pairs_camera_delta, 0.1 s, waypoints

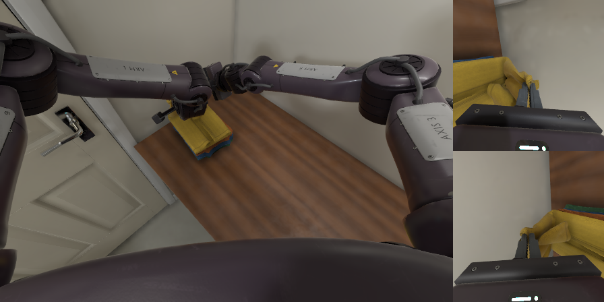R -85 -246 745, -58 -19 79, 36 81 46, 4. L -180 -183 703, -42 -30 86, -35 -82 -46, 4. Base. Camera 720, 0 -52 -85

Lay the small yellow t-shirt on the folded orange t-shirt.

R: position x=+10 y=+18 z=-1 rotation rx=+0.9 ry=-0.4 rz=+0.3 grip=+2 | L: position x=+10 y=+19 z=+0 rotation rx=+0.8 ry=-0.2 rz=+0.1 grip=-4 | base forward=+0 left=+0 turn_left=+0.0
